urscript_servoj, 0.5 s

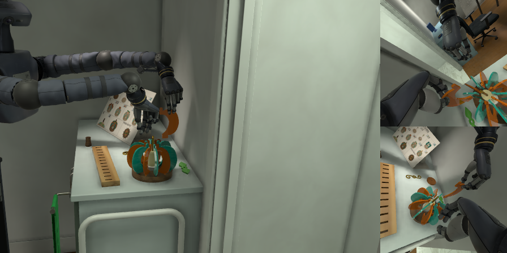R joints 92 32 -85 62 113 -68 -44, 661 -139 1181, 0 0 -100, 34 94 0, 12, tips 15 33 124, 24 61 126, 6 60 125, -10 41 66, -21 39 60. L joints 100 5 -97 32 122 -60 -47, 738 14 1226, 15 1 -99, -40 91 -6, 2, tips 15 -38 124, 23 -55 125, 6 -54 125, -10 -42 56, -22 -41 51. Torso joints 830. Base. Camera 961 -1422 1592, -9 95 -28, 99 11 5
servoj([1.6058, 0.5502, -1.4801, 1.0766, 1.9741, -1.1877, -0.7603]) # right
rq_move(223) # right
set_thumb([0.015, 0.033, 0.124]) # right
set_index([0.024, 0.061, 0.126]) # right
set_middle([0.006, 0.060, 0.125]) # right
set_ring([-0.010, 0.041, 0.066]) # right
set_little([-0.021, 0.039, 0.060]) # right
servoj([1.7425, 0.0932, -1.6936, 0.5639, 2.1353, -1.0468, -0.8196]) # left
rq_move(250) # left
set_thumb([0.015, -0.038, 0.124]) # left
set_index([0.023, -0.055, 0.125]) # left
set_middle([0.006, -0.054, 0.125]) # left
set_ring([-0.010, -0.042, 0.056]) # left
set_little([-0.022, -0.041, 0.051]) # left
set_torso([0.830])
set_base([0.000, 0.000, 0.0000])

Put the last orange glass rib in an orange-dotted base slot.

servoj([1.6055, 0.5493, -1.4799, 1.0741, 1.9746, -1.1885, -0.7615]) # right
rq_move(222) # right
set_ring([-0.010, 0.041, 0.065]) # right
servoj([1.6937, 0.0831, -1.6634, 0.5283, 2.1388, -1.0527, -0.8928]) # left
rq_move(254) # left
set_thumb([0.016, -0.047, 0.121]) # left
set_index([0.023, -0.050, 0.123]) # left
set_middle([0.006, -0.050, 0.123]) # left
set_ring([-0.010, -0.043, 0.056]) # left
set_little([-0.022, -0.042, 0.051]) # left
set_base([0.000, 0.000, -0.0006])
